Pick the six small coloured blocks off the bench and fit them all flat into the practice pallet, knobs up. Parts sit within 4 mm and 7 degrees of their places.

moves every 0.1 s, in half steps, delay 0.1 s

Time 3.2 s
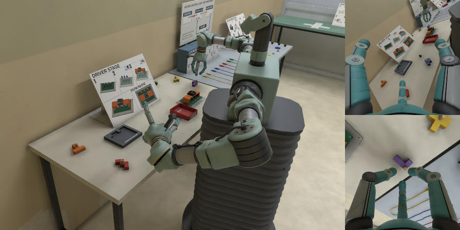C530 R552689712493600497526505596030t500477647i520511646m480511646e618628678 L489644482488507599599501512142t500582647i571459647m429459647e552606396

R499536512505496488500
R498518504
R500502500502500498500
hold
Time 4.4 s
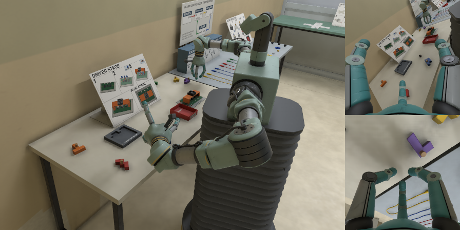C530 R553696714500600500525500597030t500477647i520511646m480511646e613631678 L489644482488507599599501512142t500582647i571459647m429459647e552606396

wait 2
R500488500
R494480504
R475480516500506500500
R454490529500514500500
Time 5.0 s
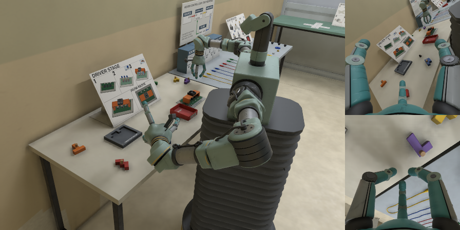C530 R552694715500600500525500597030t500477647i520511646m480511646e613631678 L489644482488507599599501512142t500582647i571459647m429459647e552606396

R441500538500522500500
R441504538500524498500
R458508527502520498500
R475510516502512500500
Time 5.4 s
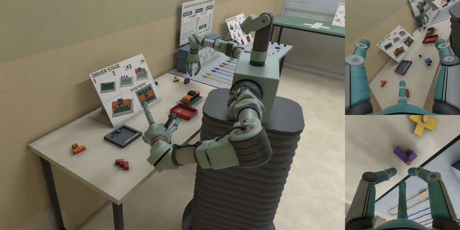C530 R543694721500600499536501593030t500477647i520511646m480511646e598635678 L489644482488507599599501512142t500582647i571459647m429459647e552606396

R491508507
hold
hold
hold
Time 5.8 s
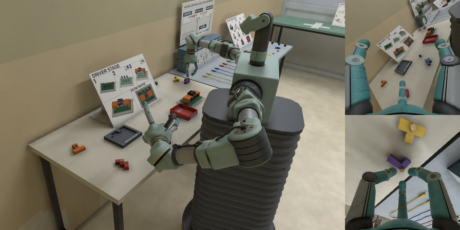C530 R539696723500600500541500591030t500477647i520511646m480511646e592636677 L490644482488507599599501512142t500582647i571459647m429459647e552606396

hold
R500514498500502500500
R500530498
R500534500
R502526500
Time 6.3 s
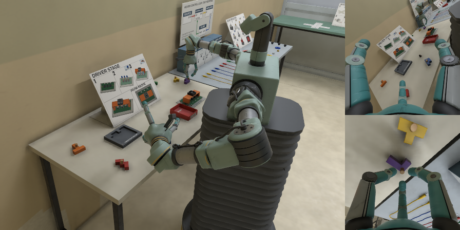C530 R539698723500600500541500591030t500477647i520511646m480511646e592637677 L489644482488507599599501512142t500582647i571459647m429459647e552606396

hold
hold
hold
R502498498
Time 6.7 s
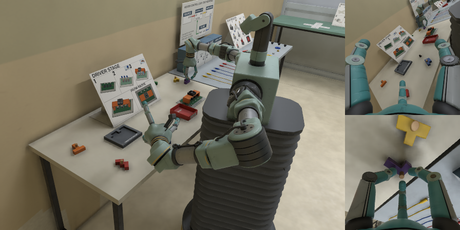C530 R539702723500600500541500591030t500477647i520511646m480511646e591639677 L489644482488507599599501512142t500582647i571459647m429459647e552606396

hold
Rt500505500i497498500m503498500
Rt500512500i490495500m510494500
Ri490494500
Rt500503498i496498498m504498498
Rt500507497i491495496m509495496
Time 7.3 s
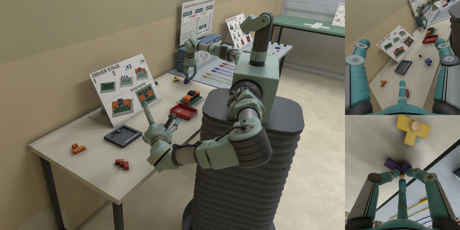C530 R539702723500600500541500591013t500486647i513508647m487507647e591639677 L489644482488507599599501512142t500582647i571459647m429459647e552606396

Rt500507497i491495496m509495496
R502494498
R502480498
R500462496i493496496m507496496
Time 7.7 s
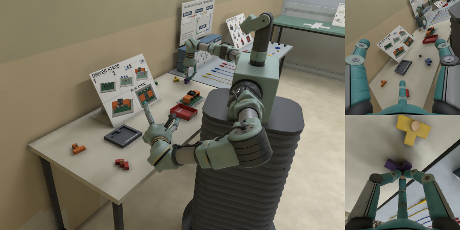C530 R539702723500600500541500591007t500489646i510506646m490506646e591639677 L489644482488507599599501512142t500582647i571459647m429459647e552606396

R493440481t500506497
R485428463
R471436432
R457454404
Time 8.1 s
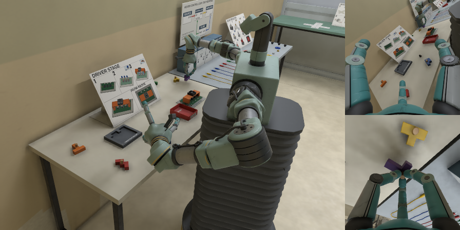C530 R537693721500600500541500591007t500489646i510506646m490506646e593635677 L489644482488507599599501512142t500582647i571459647m429459647e552606396

R449474386
R447488380
R447496380
R447498380
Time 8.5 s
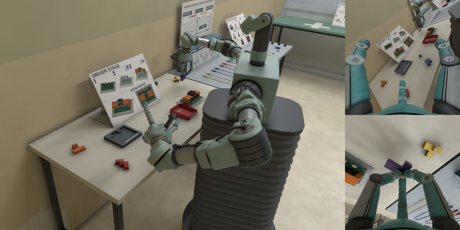C530 R529687701500600501541499591007t500489646i510506646m490506646e595634678 L489644482488507599599501512142t500582647i571459647m429459647e552606396

R447498380498502500500
R447498380
R447498382
R447498382
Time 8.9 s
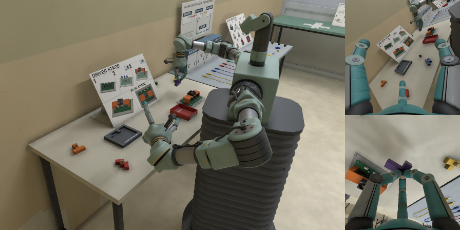C530 R519687679500600500542500591007t500489646i510506646m490506646e588637676 L489644482488507599599501512142t500582647i571459647m429459647e552606396

R447498380e428526476
R447496380e424518474
R447498382500502502500e418510470
R447496382e414502465
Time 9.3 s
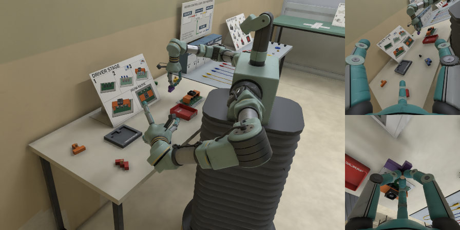C530 R509687657501600500542500591007t500489646i510506646m490506646e576640673 L489644482488507599599501512142t500582647i571459647m429459647e552606396

R447498382e413498461
R447498382498500500500
R447498382
R447496382e408494441
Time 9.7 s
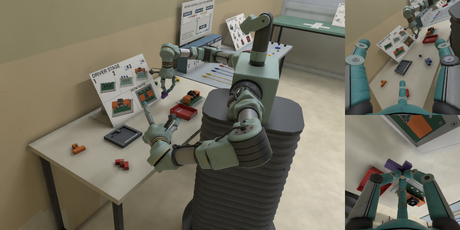C530 R498687634500600500543500590007t500489646i510506646m490506646e560640666 L489645482488507599599501512142t500582647i571459647m429459647e552606396

R449498382500502500500
R449498384
R449498382e418494424
R447498384e418490416
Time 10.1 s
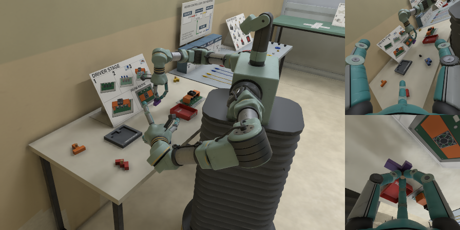C530 R488687612501600500544499590007t500489646i510506646m490506646e543639654 L489645481488507599599501512142t500582647i571459647m429459647e552606396

R447496384e425496410
R449498382e429494404
R449498382498502502500e432486398
R449496382
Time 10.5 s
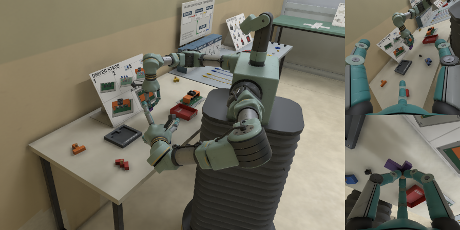C530 R478687590501600500544499590007t500489646i510506646m490506646e529638637 L489645481488507599599501512142t500582647i571459647m429459647e552606396

R449498384
R449500386
R454504394
R461508409500500502500
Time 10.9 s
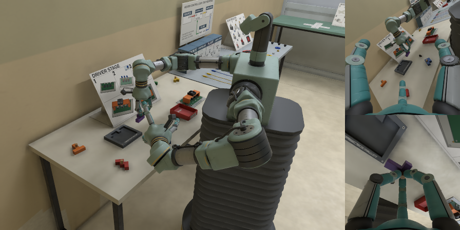C530 R468688568501600500545500589007t500489646i510506646m490506646e518635617 L489645481488507599599501512142t500582647i571459647m429459647e552606396

R473512434
R483516459i492497496
R493510483
hold
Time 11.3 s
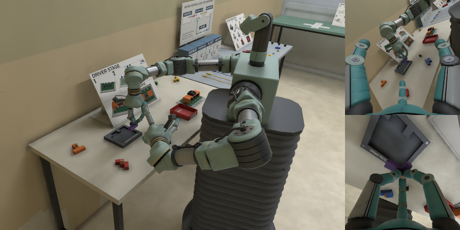C530 R461691553501600500545500589007t500489646i510506646m490506646e514635600 L489645481488507599599501512142t500582647i571459647m429459647e552606396

R502498502
hold
hold
hold
hold
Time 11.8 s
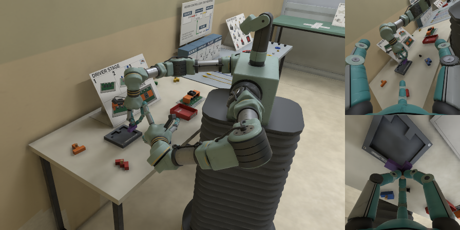C530 R461691553500600500545500589007t500489646i510506646m490506646e514635600 L489645481488507599599501512142t500582647i571459647m429459647e552606396

hold
R506496502
hold
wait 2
R502506502500510502500
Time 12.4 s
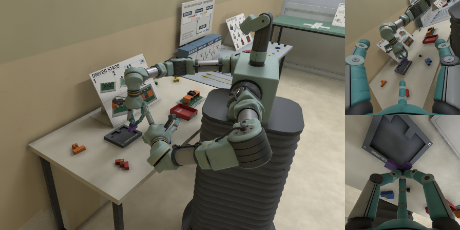C530 R461691553500600500545500589007t500489646i510506646m490506646e514635600 L489645481488507599599501512142t500582647i571459647m429459647e552606396

R502514502498516502500
R504522500496514502500
R504522500498508502500
R504520500
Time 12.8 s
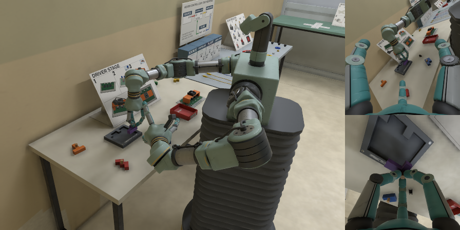C530 R461694553499600498551502586007t500489646i510506646m490506646e515638601 L489645481488507599599501512142t500582647i571459647m429459647e552606396

R502518502
R502516500
R504516502
R504514500
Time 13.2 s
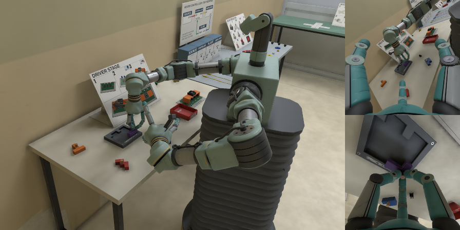C530 R461698553499600499552502585007t500489646i510506646m490506646e515640601 L489645481488507599599501512142t500582647i571459647m429459647e552606396

R504512502
R502508502
R502506502
hold
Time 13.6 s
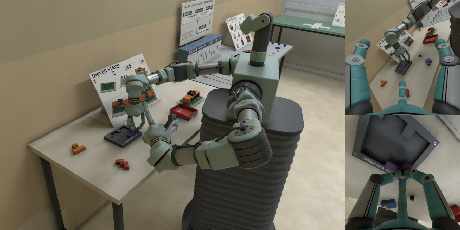C530 R461701553499600499552502585007t500489646i510506646m490506646e515642600 L489645481488507599599501512142t500582647i571459647m429459647e552606396

hold
R504496500t500504498i494497497m506497497
R504494500t500501499i498499499m502499499
R504492500t500499500i501500500m499500500
R502490502t500498500i502501500m498501500
R502482502t500497500i503502500m497502500
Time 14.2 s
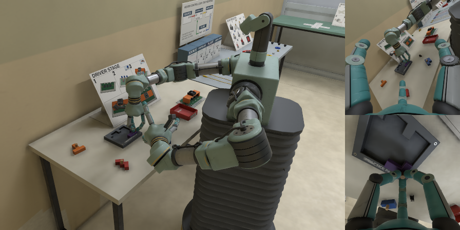C530 R461700553499600499552502585009t500488646i511506646m489506646e515642600 L489645481488507599599501512142t500582647i571459647m429459647e552606396

R504472502t500496500i503502500m496502500
R504446502498500504500t500492500i507504500m493504500
R506424502495500510500t500492500
R508404507490500523500
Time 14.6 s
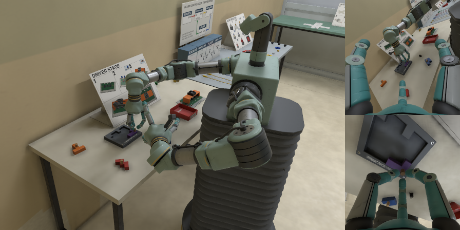C530 R461696553498600498552502585018t500483646i514509646m485509646e515639601 L489645481488507599599501512142t500582647i571459647m429459647e552606396

R511400513485500537500i503502501
R514400523482500549500m499501501e528480602
R520404534480500551500
R526416548478500550500
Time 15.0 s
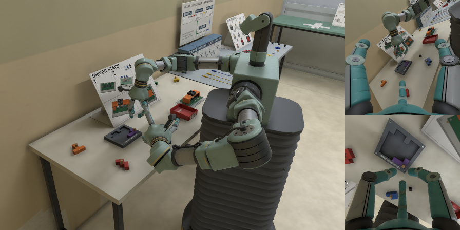C530 R462678555477597490550520584029t500477646i519511647m481511646e518634616 L489645481488507599599501512142t500582647i571459647m429459647e552606396

R533432563478500550500
R538460579478500552500
R541480587480500551500
R542496585482500547500
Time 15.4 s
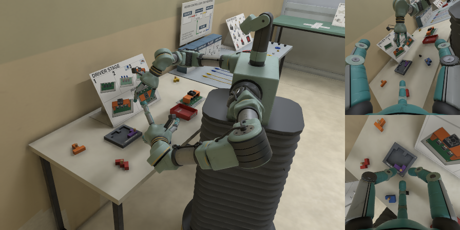C530 R466665565447582478539546580030t500477646i520512647m480511647e529638638 L489645481488507599599501512142t500582647i571459647m429459647e552606396

R538500577485500541500
R528502558488500531500
R519500540490500521500
R511498519495500512500
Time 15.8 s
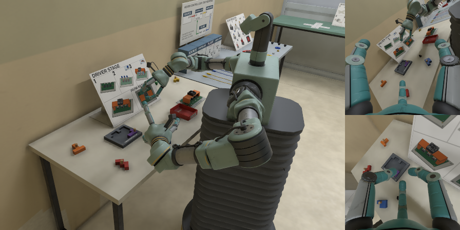C530 R472664579427562470524563574030t500477646i520512647m480512647e548651654 L489644482488507599599501512142t500582647i571459647m429459647e552606396

hold
hold
hold
hold
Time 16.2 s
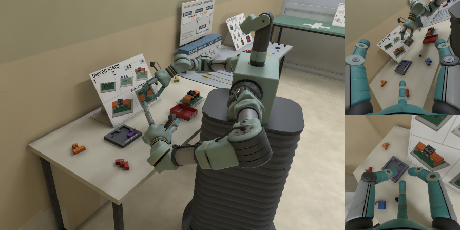C530 R473664582424558469521566572030t500477646i520512647m480512647e552654656 L489645481488507599599501512142t500582647i571459647m429459647e552606396

B500500501
B499499509
B497496523
B494493539
R506496502 B492491553
